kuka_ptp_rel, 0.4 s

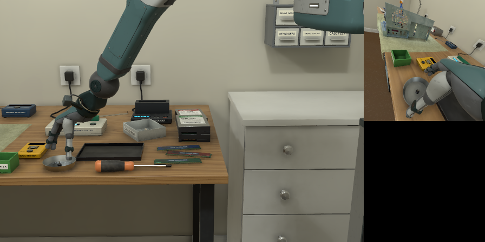R joints 26 95 52 -8 31, 704 -277 48, 26 22 -94, 64 -77 0, 96, tips 15 -12 123, 21 106 124, 4 106 125. Torso joints 835. Camera 378 842 444, -1 -96 -27, -100 1 0

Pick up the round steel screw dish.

PTP_REL {A1 -0.05, A2 4.73, A3 -6.21, A4 1.48, A5 0.04}
